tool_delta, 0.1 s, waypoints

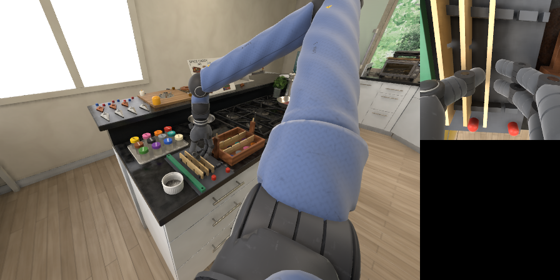R -44 497 659, -1 100 0, 77 1 64, 13, tips 0 -18 176, 15 17 178, -15 17 178. Base. Head -59 31. Camera 544, 0 52 85, 100 0 0

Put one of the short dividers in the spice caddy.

R501501501500500501498t500502500i500498500m500498500 B500501500 E501500
